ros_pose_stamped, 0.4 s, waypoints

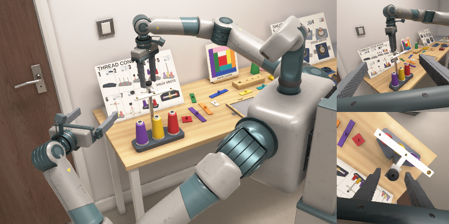R 717 -75 289, 0 0 -100, -7 100 0, 60. L 557 340 395, 36 -93 -9, -93 -37 3, 128. Base. Camera -315 947 1019, 57 -63 -52, -76 -64 -6
right_pose: {position: {x: 0.7168, y: -0.0749, z: 0.2890}, orientation: {x: 0.034, y: -0.999, z: 0.002, w: 0.002}}
right_gripper: {position: 0.0596}
left_pose: {position: {x: 0.5565, y: 0.3402, z: 0.3945}, orientation: {x: 0.617, y: -0.407, z: 0.549, w: 0.390}}
left_gripper: {position: 0.1280}
base: {forward: 0.0000, left: 0.0000, turn_left: 0.000}

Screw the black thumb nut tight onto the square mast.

right_pose: {position: {x: 0.7164, y: -0.0751, z: 0.2890}, orientation: {x: 0.034, y: -0.999, z: 0.002, w: 0.003}}
right_gripper: {position: 0.0017}
left_pose: {position: {x: 0.5564, y: 0.3399, z: 0.3947}, orientation: {x: 0.617, y: -0.407, z: 0.549, w: 0.389}}
